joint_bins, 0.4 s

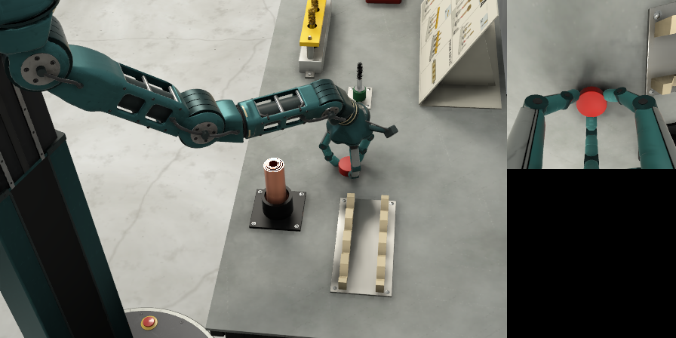R joints -51 39 48 16 -49 155, 416 459 20, 0 0 -100, -34 -94 0, 42, tips 0 -29 151, 26 15 151, -25 14 151. Torso joints 759. Base. Camera 981 -691 1308, -41 57 -71, 86 51 -8

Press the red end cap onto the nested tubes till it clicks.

129 115 184 123 73 132 47 128 127 129 129 129 129 127 129 128 128 128 128 128
